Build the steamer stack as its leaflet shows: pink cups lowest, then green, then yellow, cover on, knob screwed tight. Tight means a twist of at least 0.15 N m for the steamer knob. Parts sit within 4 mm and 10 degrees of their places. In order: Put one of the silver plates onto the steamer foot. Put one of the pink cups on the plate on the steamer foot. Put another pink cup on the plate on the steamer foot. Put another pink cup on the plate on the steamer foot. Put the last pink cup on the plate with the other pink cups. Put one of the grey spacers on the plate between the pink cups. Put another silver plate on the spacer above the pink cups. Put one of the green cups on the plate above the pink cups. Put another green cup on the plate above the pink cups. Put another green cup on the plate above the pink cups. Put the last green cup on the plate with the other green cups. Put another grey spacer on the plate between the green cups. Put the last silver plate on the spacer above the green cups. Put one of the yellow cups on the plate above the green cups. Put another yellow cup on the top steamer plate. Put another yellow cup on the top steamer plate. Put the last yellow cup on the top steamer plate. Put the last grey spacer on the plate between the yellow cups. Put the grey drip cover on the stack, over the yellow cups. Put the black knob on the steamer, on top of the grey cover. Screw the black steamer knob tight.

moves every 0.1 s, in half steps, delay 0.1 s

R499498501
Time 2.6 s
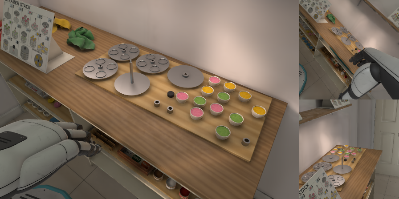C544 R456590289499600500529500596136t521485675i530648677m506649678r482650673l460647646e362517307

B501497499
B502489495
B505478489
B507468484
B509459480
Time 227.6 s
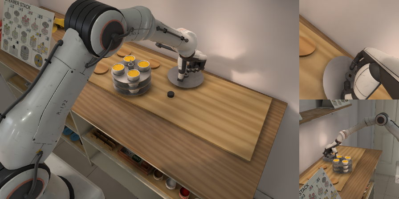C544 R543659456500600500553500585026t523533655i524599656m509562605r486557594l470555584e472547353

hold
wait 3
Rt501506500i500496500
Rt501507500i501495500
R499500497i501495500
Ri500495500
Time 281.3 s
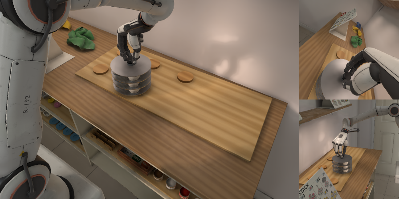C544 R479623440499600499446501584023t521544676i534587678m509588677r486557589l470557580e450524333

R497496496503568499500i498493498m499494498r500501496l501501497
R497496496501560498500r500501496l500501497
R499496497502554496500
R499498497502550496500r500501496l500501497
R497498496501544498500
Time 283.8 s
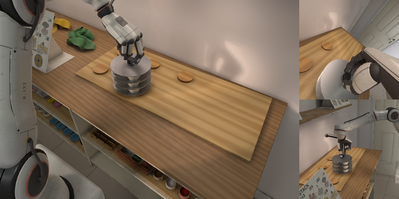C544 R478623440501600501577500436023t521543676i533587678m508587677r486561579l469559572e436536356

R501498498498574504500
R499498497498554504500
R499498497499526502500
hold
hold
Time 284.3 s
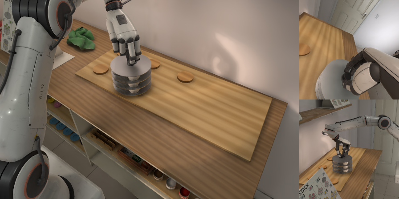C544 R478623440501600500546499411022t521544676i533587678m508587677r486561579l469559572e440546366

hold
R499496497501494503500t501507498i499495499m500497499
R499496497499488502500t500501500i500499500m500499500
R499496497500480500500t500499500i500501500m500501500
R499498497501472498500t499498500i500501500m500502500
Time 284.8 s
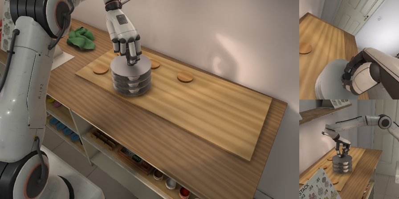C544 R478623440500600499554500416025t522542676i534589679m508588678r486561579l469559572e439544365

R500498496500458500500t499498500i500502500m500502500
R502496496500442500500t500497500i500502500m500503500
R502496496501426498500t500497500i500506499m500505500r500499502l500499502
R500496496503416499500i500505499r500497509l500499505
R500496496503410499500i500503500m501503500r500499507l501498505
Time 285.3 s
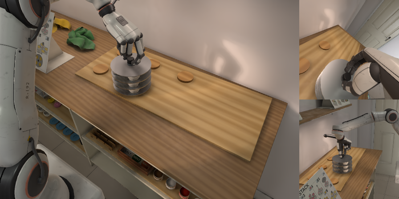C544 R478624440499600499592500461034t521539676i534595678m508594678r486559583l468558575e434531350

R500494496503408499500r500499504l501497508
R500496496503406499500r500500503l501498506
R500496496503404499500l501499505
R500496496503414499500r500500503
R502496496503430499500r500500503l501500502
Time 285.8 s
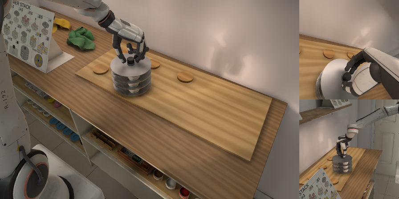C544 R478624440500600498592501540035t521538676i534595678m509595678r486558589l469556583e434520330

R503496495502442501500r500500503
R503498495502444501500
R502498496504450502500r500499502
R504496497504458502500
R504496497502464501500
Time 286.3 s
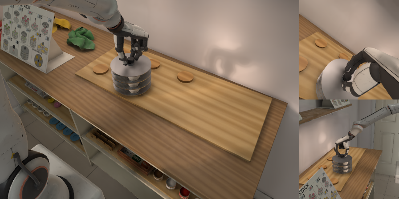C544 R478624440500600499557501582035t521538676i534595678m509595678r486558593l470556585e435517320

R504498497502466501500
R502498496502466501500
R502498496501466503500
R501498498501464503500
R503498499501464503500
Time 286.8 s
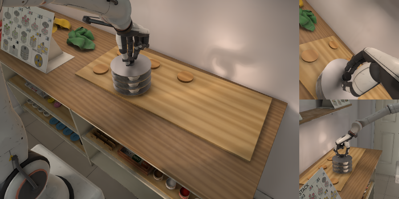C544 R478624440501600499523501597035t521538676i534595678m509595678r486557594l470556585e437517320

R504498497501464503500
R501498498501462503500
R501498498502462501500
R501500498501460503500
R503498499501452503500
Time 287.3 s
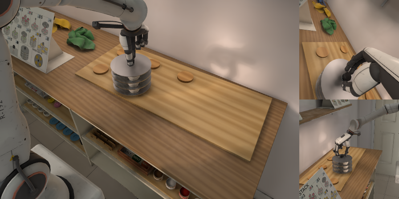C544 R478623440501600500487500599035t521538676i534595678m509595678r486557594l470556585e442519324

R503498499499442502500
R501498498499436502500
R502500496498426504500
R502500496498412504500
R503500499498414504500
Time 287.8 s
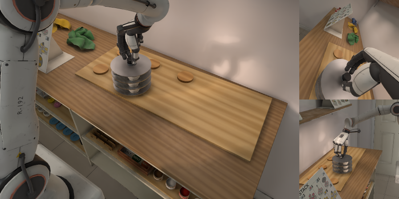C544 R478623440501600501428500569035t521538676i534595678m509595678r486557594l470556585e453527337

R503500499496428503500
R501498498496452503500
R499498497496480503500
hold
hold
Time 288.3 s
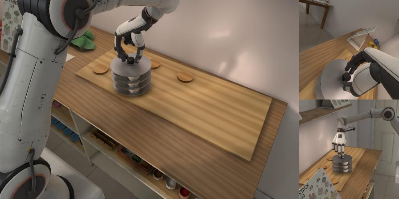C544 R478623440500600500408500538035t521538676i534595678m509595678r486557594l470556585e458534347

Ri500499500
R501500498500502500500t500504500i500494500m500495500
R502500496500506500500
R502498496500510500500t500504500i500494500m500495500
R502496496500512500500t500504500i500494500m500495500
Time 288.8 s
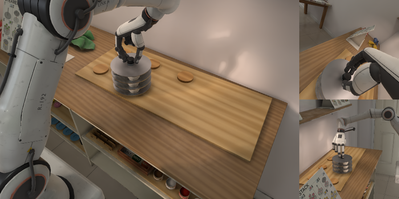C544 R479624440500600499409500542027t521542676i534590678m509590678r486557594l470556585e458534346

R499496497502516501500i500499499m500495500
R499498497502520501500t500502499i499497498m500499499
R501498498501532498500t501508498i499495498m500497498r500500497l500500497
R499498497501546498500t502513496i499492498m499495497r500500496l501500496
R500496496503562499500t502514496m499494497r500500496
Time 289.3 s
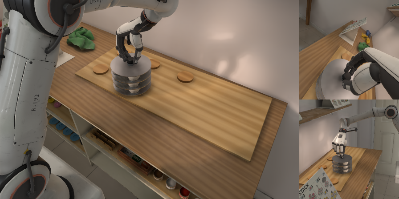C544 R478624440500600499424501565024t521543676i534588678m509588677r486557591l470556582e454528340

R499496497503576499500i498492498r500500496l501501496
R499496497503578499500t502513497m500494498r500500496
R499496497503568499500r500501496l501501497
R499496497504560497500r500501496l500501497
R499496497502554496500
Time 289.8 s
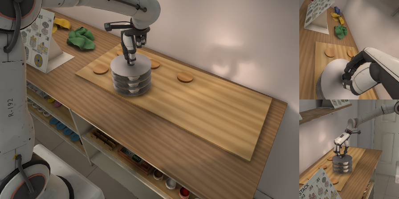C544 R478624440499600499481501598023t521544676i534588678m509588677r486558585l470557577e444520326

R499498497501550498500r500501496l500501497
R499498497501544498500
R499498497500538496500r499501497l500501497
R499498497500534496500
R499498497501534498500r499502498l500501499
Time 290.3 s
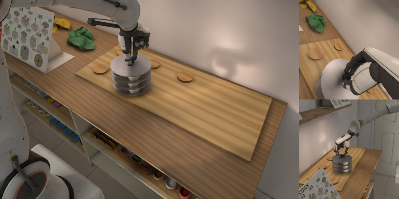C544 R478624440499600500522501598023t521544676i534588678m509588677r486559580l469559573e438518320

R499498497500536500500
R499498497498536499500
R499498497499536497500
R499498497499534497500
R499498497499536497500
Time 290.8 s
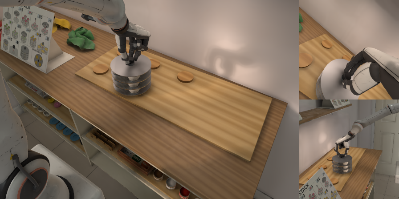C544 R478624440499600500553501585023t521544676i534588678m509588677r486560579l469559572e435517319

R501498498498538499500
R502496496500536500500
R499498497500548500500
R501496498498564499500
R501496498499576497500
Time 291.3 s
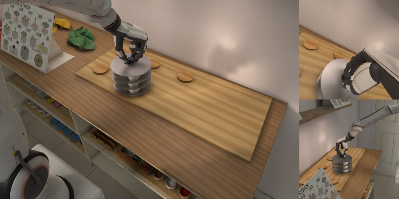C544 R478624440499600500585501553023t521544676i534588678m509588677r486560579l469559572e434518324

R501498498498584499500
R501496498498592499500
R501496498497594501500
R499498497497594501500
R499498497497592501500
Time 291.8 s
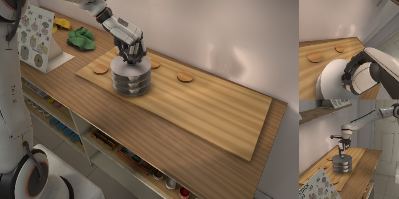C544 R478624440500600501595500470023t521543676i533588678m509587677r486560579l469559572e434528346

R501498498496590503500
R501498498498588504500
R501498498498576504500
R499498497498558504500
R499498497498530504500
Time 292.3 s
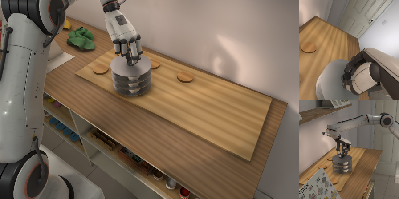C544 R479624440501600500549500413023t521543676i533588678m509588677r486560579l469559572e440545365

R499498497499508502500
Rt501513496i499493498m500496498r500501500
R499498497501500503500t500509498i500495499m500497499
hold
hold
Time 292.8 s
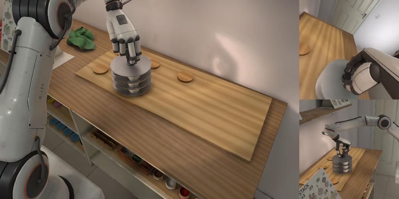C544 R478624440500600500546500411023t521544676i534588678m509588678r486561580l469559573e440546366

hold
R500498496500494500500t501508498m500497499
R500498496500488500500t500504499i499498499m500499499
R500496496500480500500t499500500i500501500m500501500
R500496496500472500500t500499500i500501500
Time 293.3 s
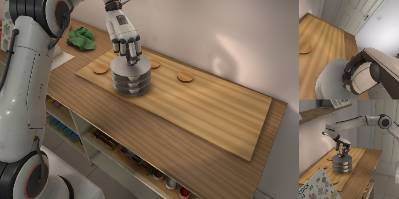C544 R478624440500600500554500416025t521543677i534589678m509589678r486561580l469559573e439544364

R500496496500456500500t500499500i500502500m500502500
R500498496500442500500t500498500i500502500m500503500
R500496496501426498500t499496500i500504500m500504500
R501496498501414498500t500495500i500505500m500504500r500499502l501497504
R499494497503410499500t500497500r500497509l500498504
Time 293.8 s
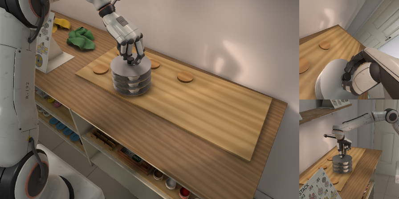C544 R478624440499600499592500461034t521538677i534594678m509593678r486560580l469559573e435531350

R500496496503406499500t501500500r500498506l501498508
R500496496503404499500t500501500i499500500r500499504l501499505
R500496496503406499500r500500503l500500502
R500496496503412499500l500500502
R500496496504428500500r500500503l500500502
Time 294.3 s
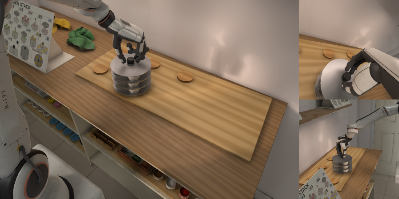C544 R478624440500600498589501546036t521537677i533595678m509595678r486558589l469557580e434519327

R502496496504440502500r500500503l501500502
R502496496502444501500r500500503l501500502
R502498496502450501500r500500503
R502496496504460502500r500499502l500499502
R502498496504464502500
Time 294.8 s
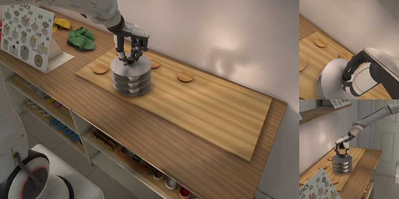C544 R478624440500600498555501584036t521537677i533595678m509595678r486558593l470556584e435517320

R504498497502464501500
R503498499502466501500l501500500
R501496498502466501500
R502498496502464501500
R501498498501464503500
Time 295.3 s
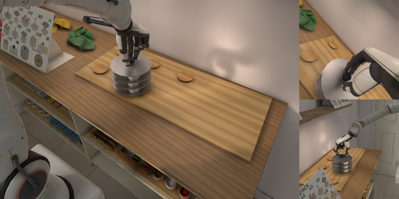C544 R478624440501600499524501597036t521537677i533595678m509595678r486557594l470556585e437517320

R503498499501462503500
R501498498501462503500
R501498498502462501500
R501498498502460501500
R503496499501450503500
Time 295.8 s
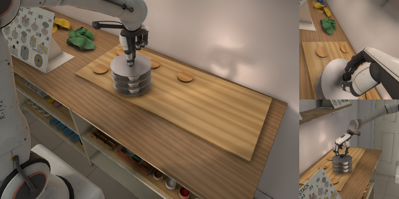C544 R478624440501600499491501600036t521537677i533595678m509595678r486557594l470556585e441519323

R504498497501442503500
R504500497499436502500
R501500498499426502500
R501500498499414502500
R504500497496418503500
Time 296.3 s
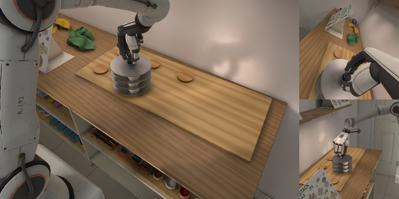C544 R478623440501600501428500569036t521538677i533595678m509595678r486557594l470556584e453527337

R503500499496428503500
R501500498496452503500
R499500497496480503500
hold
hold
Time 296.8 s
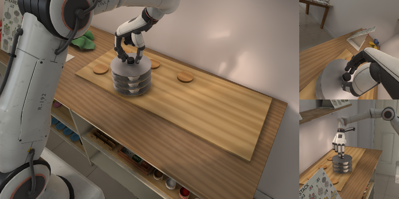C544 R478624440500600500407500538036t521538677i533595678m509595678r486557594l470556584e458534347

Rt500504500i500496500m500497501
R502498496500504500500t500506500i500494500m500496501
R502498496500508500500i500494500m500495500
R501498498500512500500t500505500i500494500m500494500
R499496497500514500500t500500499i500498500m500494500
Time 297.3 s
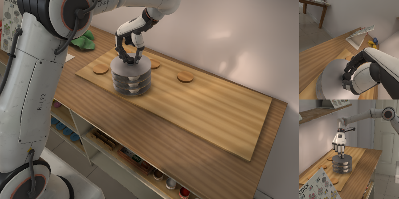C544 R479624440500600499410500543026t521542677i534589679m509590679r486557594l470556584e458534346

R499496497500518500500t501505499i500497499m500498499r500500499
R499498497501524498500t501511497i499495498m500497497r500501496l500501497
R502498496501540498500t502517495i499493497m500494496r500500496l501500496
R499496497502556501500t502515496r500500496l501501496
R499496497503570499500i499492498m499492497r500500496l501501496
